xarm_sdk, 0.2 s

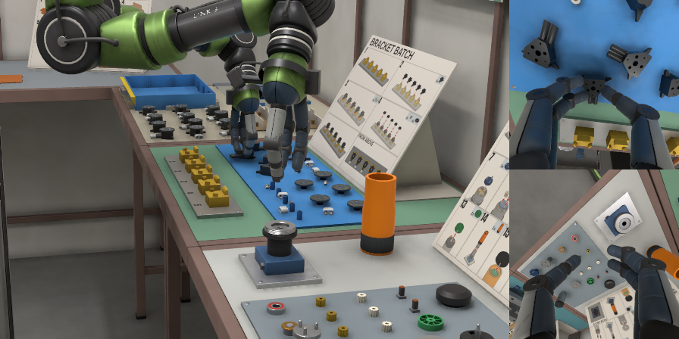R 333 -441 993, 0 0 -100, 55 84 0, 38, tips 0 -28 145, 12 27 147, -12 27 147. L 447 246 831, 0 0 -100, 8 -100 0, 20, tips 0 18 144, 12 -23 147, -12 -15 144. Base. Camera 13 -1514 1311, 24 93 -28, 97 -25 2
right.set_servo_cartesian([333.3, -440.7, 993.2, 180.0, 0.0, 146.8])
right.set_gripper_position(256)
right.move_thumb(0.0, -28.2, 145.5)
right.move_index(11.5, 26.9, 146.6)
right.move_middle(-11.5, 26.9, 146.6)
left.set_servo_cartesian([447.0, 245.8, 830.9, 180.0, 0.0, 4.4])
left.set_gripper_position(137)
left.move_thumb(0.0, 18.4, 143.7)
left.move_index(11.5, -22.7, 146.6)
left.move_middle(-11.5, -15.2, 144.3)
base.move(0.0, 0.0, 0.0)

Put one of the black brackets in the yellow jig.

right.set_servo_cartesian([333.2, -440.7, 993.3, 180.0, 0.1, 146.8])
right.set_gripper_position(259)
right.move_thumb(0.0, -28.4, 145.5)
right.move_index(11.5, 27.3, 146.7)
right.move_middle(-11.5, 27.3, 146.7)
left.set_servo_cartesian([440.7, 245.6, 855.1, 180.0, 0.0, 4.1])
left.set_gripper_position(35)
left.move_thumb(0.0, 10.3, 142.0)
left.move_index(11.5, -9.0, 143.1)
left.move_middle(-11.5, -12.3, 144.1)
base.move(0.1, 0.1, 0.0)
